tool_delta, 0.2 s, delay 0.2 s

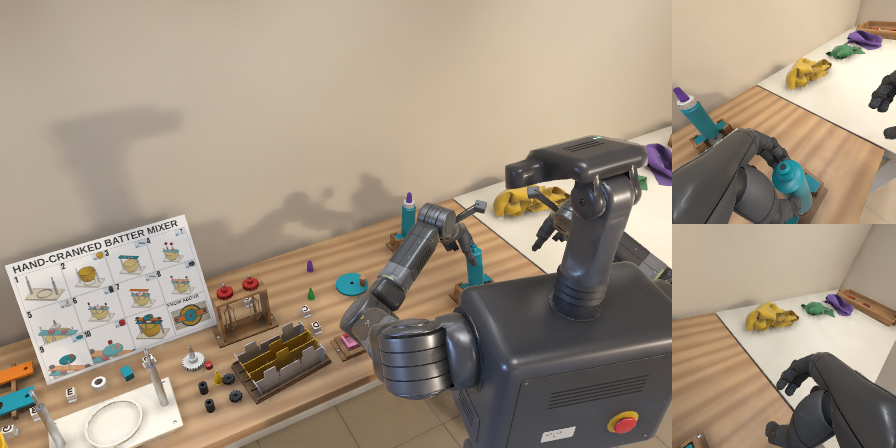R 486 890 1138, -30 93 21, 57 0 82, 40, tips 15 19 125, 24 74 125, 6 74 125, -10 40 66, -21 39 59. L 314 924 1127, 48 87 -13, -7 -11 -99, 33, tips 15 -22 124, 23 -71 125, 6 -69 125, -10 -43 56, -22 -42 51. Base. Camera 1059, -2 58 81, 100 4 0

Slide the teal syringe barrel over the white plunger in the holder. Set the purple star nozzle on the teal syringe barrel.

R500500500500500500501t500499500i500500500m500500500r500500500l500500500 L500499501498495498485t502480495i499512497m500509497r500500500l501501501 B500500500
